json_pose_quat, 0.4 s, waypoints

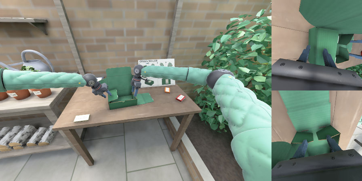R 824 -100 886, -8 20 -98, -99 -16 5, 65. L 807 127 896, 28 -39 -88, -7 -92 39, 44. Base. Head -9 34. Camera 149 -12 1384, 81 -12 -57, -15 -99 0
{"right": {"position": [0.824, -0.100, 0.886], "rotation": [0.050, -0.754, 0.648, 0.099], "gripper": 0.065}, "left": {"position": [0.807, 0.127, 0.896], "rotation": [0.202, 0.968, -0.007, 0.147], "gripper": 0.044}, "base": [0.000, 0.000, 0.000], "head": [-0.149, 0.599]}

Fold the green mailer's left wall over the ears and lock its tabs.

{"right": {"position": [0.824, -0.099, 0.869], "rotation": [0.051, -0.746, 0.660, 0.072], "gripper": 0.067}, "left": {"position": [0.808, 0.128, 0.895], "rotation": [0.198, 0.969, -0.007, 0.147], "gripper": 0.043}, "head": [-0.148, 0.600]}
